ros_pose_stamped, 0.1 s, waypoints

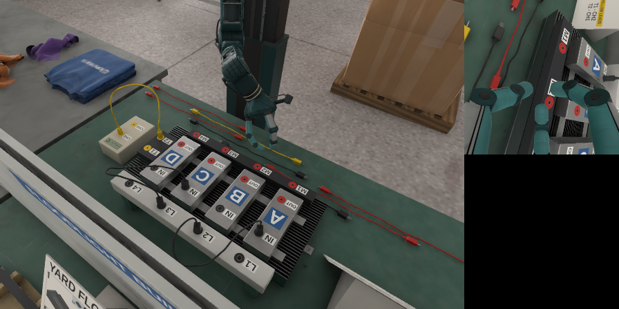R 330 311 133, 40 59 -70, 91 -17 39, 27, tips 0 -22 153, 19 11 153, -19 11 153. Base. Camera 917 548 769, -57 -36 -74, -55 83 3
pose: {position: {x: 0.3299, y: 0.3115, z: 0.1334}, orientation: {x: -0.662, y: -0.641, z: -0.381, w: 0.078}}
gripper: {position: 0.0270}
thumb: {thumb_x: 0.0000, thumb_y: -0.0220, thumb_z: 0.1526}
index: {index_x: 0.0190, index_y: 0.0109, index_z: 0.1527}
middle: {middle_x: -0.0187, middle_y: 0.0108, middle_z: 0.1528}
base: {forward: 0.0000, left: 0.0000, turn_left: 0.000}

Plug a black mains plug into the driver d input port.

pose: {position: {x: 0.3123, y: 0.3438, z: 0.1212}, orientation: {x: -0.597, y: -0.692, z: -0.389, w: 0.115}}
gripper: {position: 0.0265}
thumb: {thumb_x: 0.0000, thumb_y: -0.0216, thumb_z: 0.1529}
index: {index_x: 0.0190, index_y: 0.0107, index_z: 0.1528}
middle: {middle_x: -0.0188, middle_y: 0.0106, middle_z: 0.1528}
base: {forward: 0.0000, left: 0.0000, turn_left: -0.001}
